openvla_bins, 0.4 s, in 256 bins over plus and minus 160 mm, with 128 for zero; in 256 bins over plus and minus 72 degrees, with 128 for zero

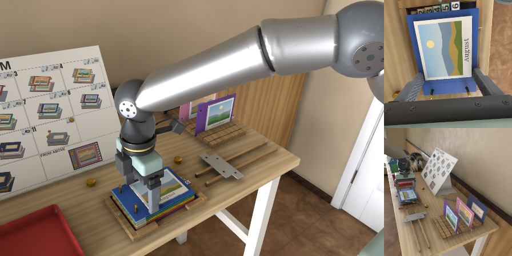R -110 139 682, -5 84 54, 61 45 -65, 94. Camera 536, 6 -84 -53

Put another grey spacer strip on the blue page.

133 111 121 128 133 131 218
